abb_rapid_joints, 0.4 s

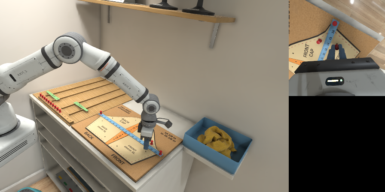R joints 67 52 77 -1 49 13, 311 -604 57, 0 -3 -100, -98 -18 1, 12. Torso joints 516. Base. Camera -355 -787 665, 85 28 -45, 36 -93 10
MoveAbsJ [67.2,51.7,77.4,-0.8,49.5,13.0], vmax, fine, tool0;
g_MoveTo 11.7;
Set_torso [515.7];
Set_base [0.0,0.0,0.0];

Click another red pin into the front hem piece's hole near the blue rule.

MoveAbsJ [67.1,53.7,78.5,-1.3,45.1,13.5], vmax, fine, tool0;
g_MoveTo 0.0;
Set_base [-0.1,0.0,0.0];
